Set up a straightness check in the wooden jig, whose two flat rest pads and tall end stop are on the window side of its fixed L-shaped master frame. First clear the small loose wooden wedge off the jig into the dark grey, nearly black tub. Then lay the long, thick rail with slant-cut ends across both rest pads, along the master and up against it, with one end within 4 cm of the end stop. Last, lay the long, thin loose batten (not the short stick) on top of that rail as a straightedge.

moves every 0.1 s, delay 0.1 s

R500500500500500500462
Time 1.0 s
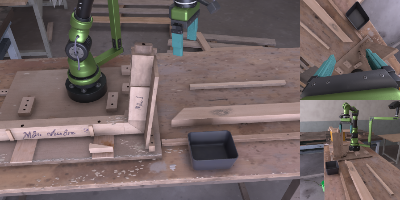C542 R525622445505600494452497413094e455577487

R502497494499499498500
R504493484499497494500
R504487470498495490500
R502481458497493486500
R495478452497492484500
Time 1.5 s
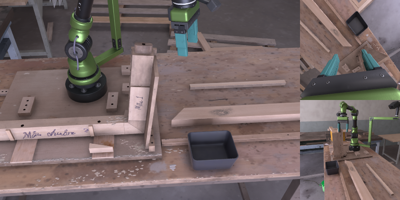C542 R526617433519598492458501409056e455577484

R488478451498492483500
R480481453498492484500
R474485455497492485500
R468491459497493486500
R462498463498492487500
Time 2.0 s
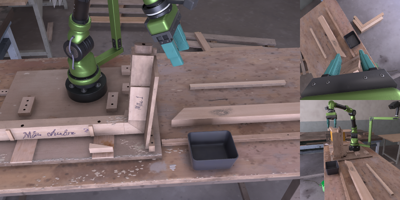C542 R517608410545589493472507404056e451576478

R458508470498491489500
R457518479498491490500
R458526488498491491500
R459533494498491492500
R462538500499491493500
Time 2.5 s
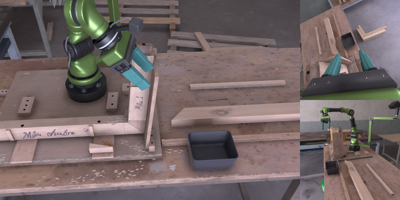C542 R495616398562578499489508401056e444575475

R464541504499492494500
R466543505499493494500
R468544505499493494500
R471546505499494495500
R472548505499495496500
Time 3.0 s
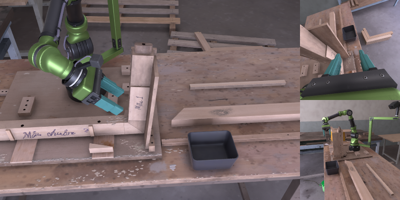C542 R476639400571570507503507400056e440576471

R472548505499496496500
R473547505498498496500
R473548506498499496500
R473548507498499496500
R472547508499500496500
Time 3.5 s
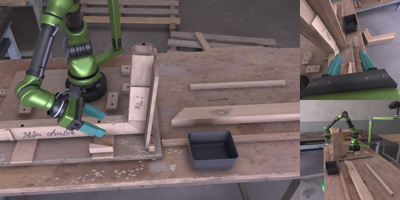C542 R460668403577563508508503400056e440583454

R472546509498501497500
R474541508498501497500
R479534507499501498500
R487522504499501499500
R495509502
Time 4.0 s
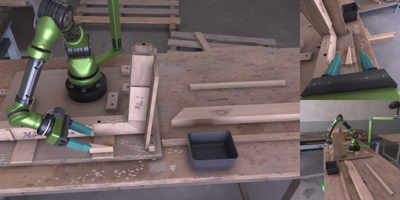C542 R448687407581559506507500400056e434591441

hold
hold
R505506502
R511514504
R515519506
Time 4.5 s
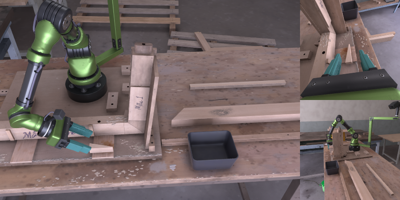C542 R450690408581559505507500400056e435594439

R514519506
R511516504
R509513502e508508493
R506509501
R503506501
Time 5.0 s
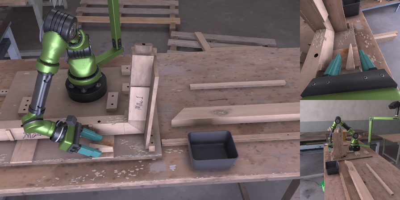C542 R455698410581559505507500400056e438598435

hold
hold
R500500500500500500460
R500500500500500500460
R500500500500500500460
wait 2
R500500500500500500460
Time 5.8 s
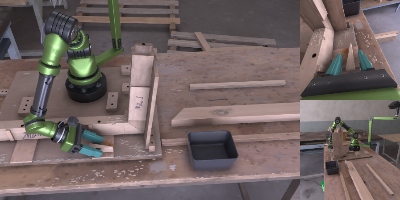C542 R456699410581559505507500400042e438598434

R500500500500500500472
hold
R500498499
R500489498
R500479497
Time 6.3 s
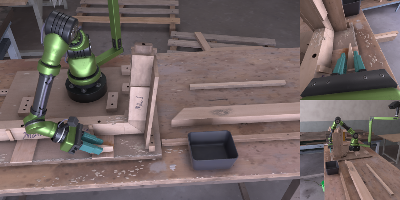C542 R456699410581559505507500400025e438598435

R500470496
R500467495
R500478497
R501492499
hold
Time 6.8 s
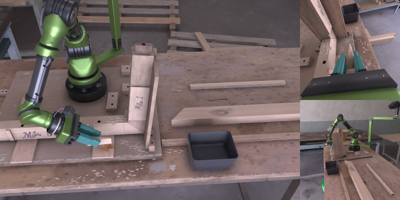C542 R456685408580559505507500400025e438590443

hold
R507493495500502501500
R515484489501504502500
R523475483501507503500
R529468478501509503500
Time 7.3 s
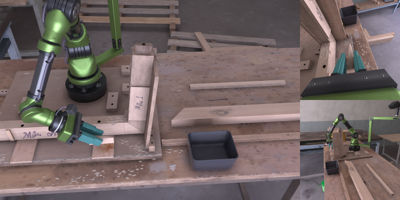C542 R460681405580561503503501400025e442586449

R532464476501509503500
R532464476500509503500
R531464476500510504500
R531464477501510504500
R533464478501511503500
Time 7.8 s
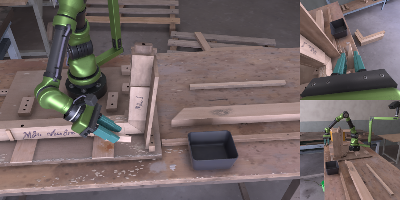C542 R477662392574566490485502401025e447580462

R534465479501511502500
R536466482501511503500
R538467484501511503500
R541469488501512502500
R543471492501513501500
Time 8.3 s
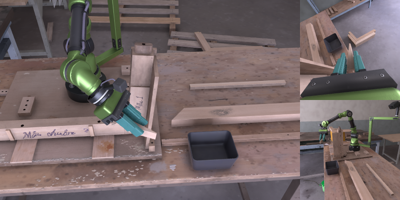C542 R495645383568570479468502405025e451579469

R545474496500513501500
R547478500500513501500e520504512
R548483504500513501500
R549487508500513501500
R549492511500514501500
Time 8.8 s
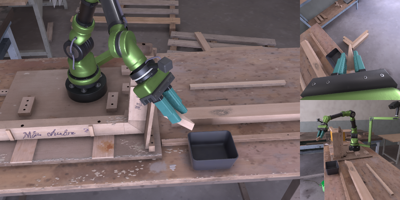C542 R520632382559572464447501415025e460580475

R548497515500514501500
R546505519501515502500
R543513522501515502500
R537524524501514502500
R530532524502514503500
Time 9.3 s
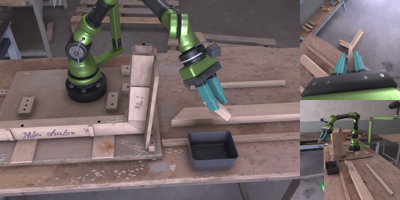C542 R547634392544575450425499434025e481590488

R521541523503512504500e534532525
R513546521503510504500e529532523
R504550518504508504500
R497552514505506504500
R492553510505504504500
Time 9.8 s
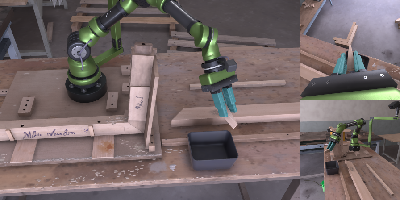C542 R554657404528580447414497450025e494605498

R488552507505502504500
R487544504505500503500
R488533501504499502500e507510499
R493518500
R498505500501500501500
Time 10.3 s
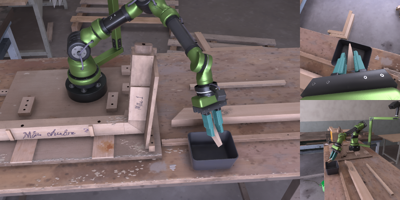C542 R548680406522585453413496451025e498610498

R500500501
hold
R500502500
R501511499
R501523498501500500500
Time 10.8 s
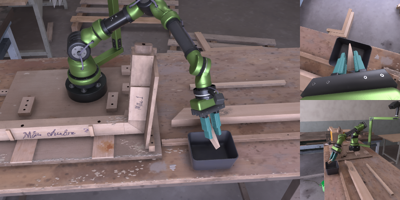C542 R548681406522586453413496451025e498611497

R501531498501500501500
R501534498501500501500e510519495
R501530499501500501500e510521498
R500524499501500500500e508517498
R499518501501500500500
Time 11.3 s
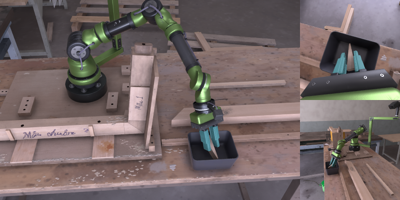C542 R549696405520587455413495451025e502619495

R498514502
R499510503
R499507502500500500519
R500504501
hold
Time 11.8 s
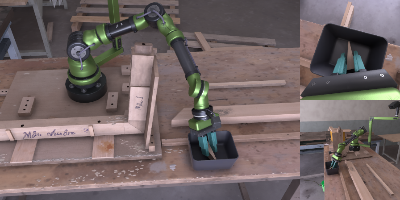C542 R548703406520587456413495451025e504623495

hold
hold
hold
hold
hold
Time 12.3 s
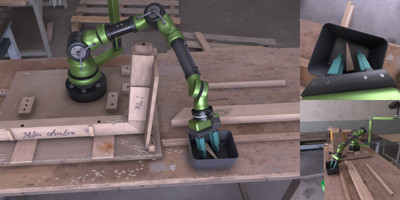C542 R548703406520587456413496451044e504623495

R500488501
R501474501500499500500
R504460503499496498500
R509453507498492496500
R514461510497487495500
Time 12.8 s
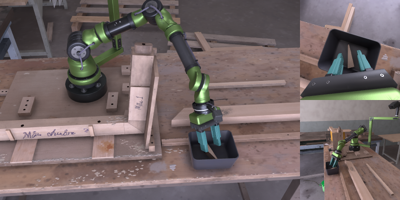C542 R550691407524586456415497447044e499613497

R518476512497484494540
R521489516497482493540
R522495517496482493540
R524496520496482494540
R526496523496482494540
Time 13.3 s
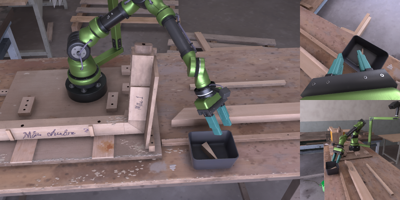C542 R559681414545580461432501426044e493603495

R527495526496482494538
R527495528496482495500
R528496530496482495500
R528499532497481495500
R527504533498481495500
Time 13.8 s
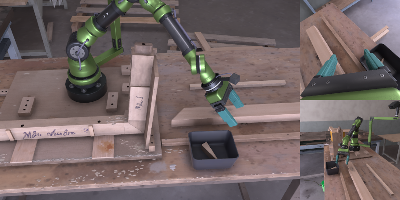C542 R575679430565572475464500407084e487597488

R525511534498481495500e505507491
R522519534499481494500e510513493
R519524533500482494500
R515523528499485494500
R511519523499488495500
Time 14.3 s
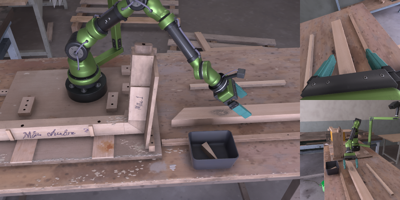C542 R586688448576564498497501400094e493603484

R505511512500493497500
R501503504
R500500500
hold
R501501500
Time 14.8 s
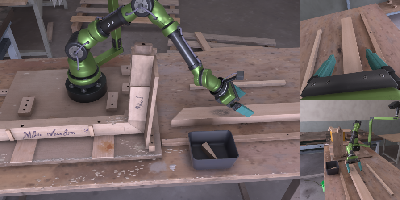C542 R589692453579561505506500400094e494606483

R506507500
R511514501
R514518501
R515519501
R512517501
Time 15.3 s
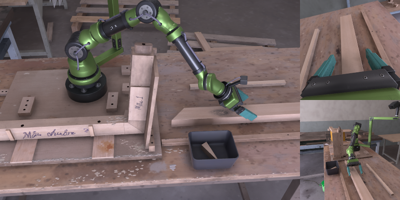C542 R593698453579562505506500400094e498611483

R509513501
R506509500
R503506500
R501502500
hold
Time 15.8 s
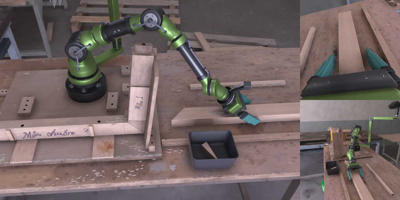C542 R597703454579561505505500400094e501618482

R500500500500500500460
R500500500500500500460
R500500500500500500460
hold
R500500500500500500460
R500500500500500500460
R500500500500500500490
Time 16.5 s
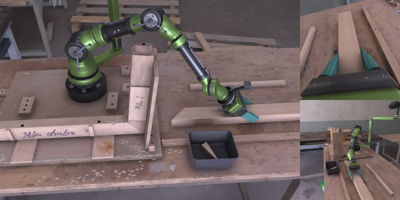C542 R597703453579561504505500400066e501618482

R500500500500500500490
R500499500500500500490
R500493500
R500485500
R501475500
R501472500
R500474500
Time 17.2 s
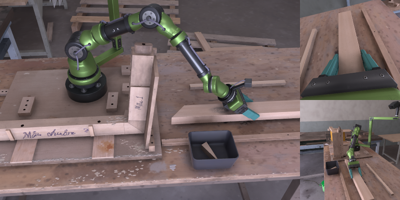C542 R597697454579562504505500400066e499613482

R500479500
R500488500
R500495500
hold
hold
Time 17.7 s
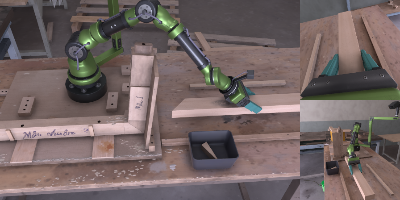C542 R597691454579561505505500400066e497610483

hold
R498490498500498500500
R496481497500496500500
R495471496500495500500
R494464495500494500500
R494454494499492500500e488483501
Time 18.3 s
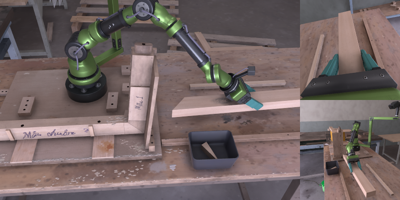C542 R596684453578561509511501401066e495607481

R493447495499491500500
R494444497500491500500
R495443496500492500500
R495443497500492500500
R494443497500492500500
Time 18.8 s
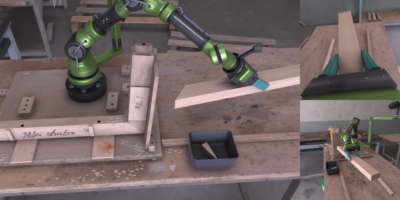C542 R593658450576562522527500404066e488598480

R492444496500492500500
R491444495500493499500
R488445492500494499500
R485447490500495500500
R479451486500497500500
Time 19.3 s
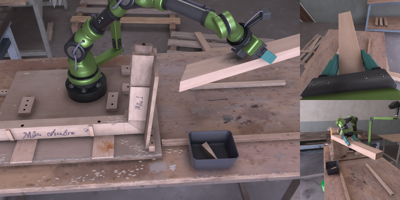C542 R587625447571562533542500409066e483596473

R474454483500498499500
R468460479500500499500
R464467475500502500500
R460475472500503500500
R458481471500504500500
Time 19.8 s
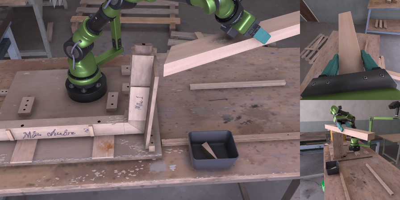C542 R571605436571562534543500410066e474590468

R456486470500506500500
R454491470500506500500
R453496470500506500500e479488503
R454499470500507500500
R453502471500508500500
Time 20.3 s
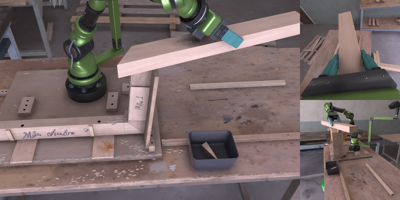C542 R547600420574561527534500406066e462583468

R452505471500507501500
R452508472500507501500
R453511474500508501500
R453513476500508501500
R452515477500507501500
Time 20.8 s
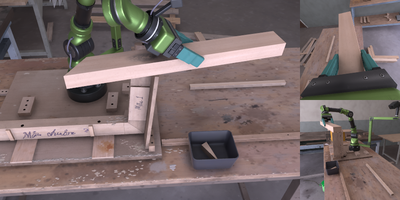C542 R521604405577561516520500402066e452579469

R452518479500506500500
R452520481500507500500
R453522484500507501500
R453524486500506501500
R453526488500505501500
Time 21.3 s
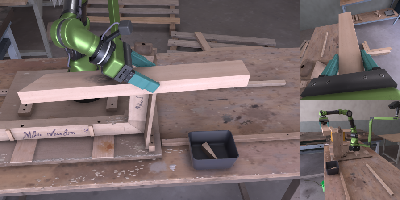C542 R496616395579561507509500400066e445578468

R454527490500506501500
R455529493500505501500
R455530495500505501500
R455531498500504501500
R456531500500504501500
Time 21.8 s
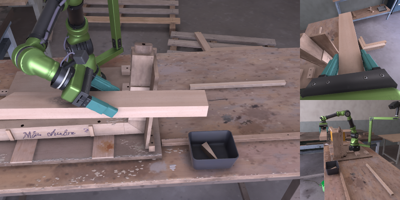C542 R474630390579561501501500400066e442578465

R457533502500503501500
R458534504500503501500
R460535507
R461536509
R463538512
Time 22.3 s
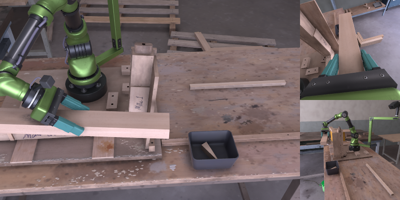C542 R449651392579561497496500400066e437582454

R466539515e491512479
R471541518500499501500
R476542520500497501500
R484539521500496501500
R491534521500496501500
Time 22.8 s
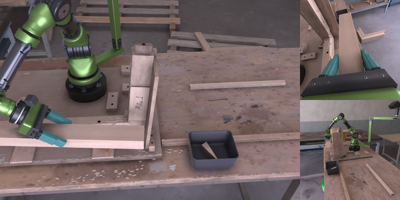C542 R433673401579561499499500400066e431590443

R497527519500496501500
R500520515501496501500
R502511508
R500503503500499500500
hold
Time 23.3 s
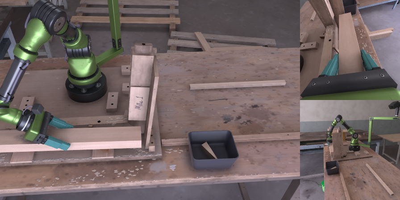C542 R432685409579562504505500400066e429593439

hold
R499507500
R499517501
R499520502
R499517502
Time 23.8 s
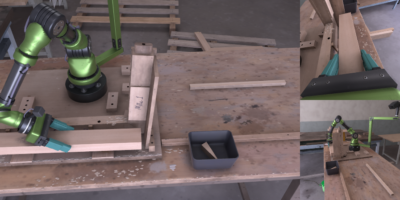C542 R432690409579561505506500400066e429597435

R499513501
R499510501
R499507501
R500506501500500500510
hold
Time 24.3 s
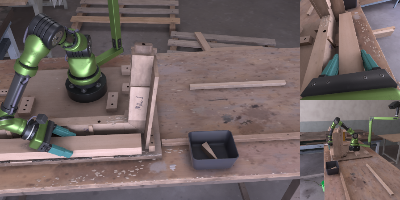C542 R432697410579561505506500400066e428601432

R500502500500500501500
hold
hold
hold
hold
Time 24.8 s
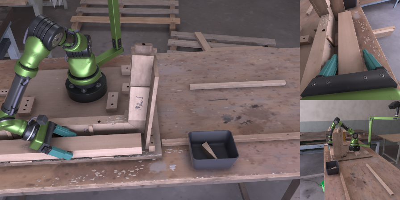C542 R432698410579561504506500400076e428601432

hold
R500490500
R500478498
R500470488
R501469476
R502479464
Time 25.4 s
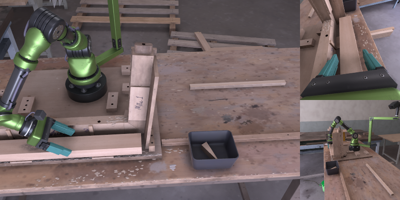C542 R432690408579562504505500400076e429596436

R502494456
R502513458
R502526467
R501529484
R500525500
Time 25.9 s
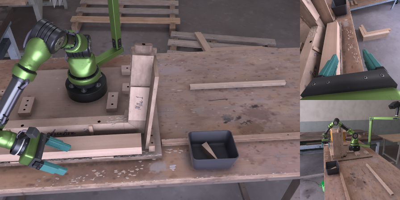C542 R433690388579562505506501400076e429605429

R499515509e503506496
R499506513
R500501513
R499501513
R499500511
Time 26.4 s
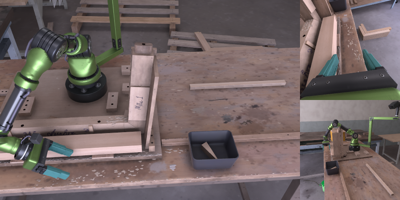C542 R433696392579562504506500400076e430607427

R499500509
R500500506
R500500504
R500501503
hold
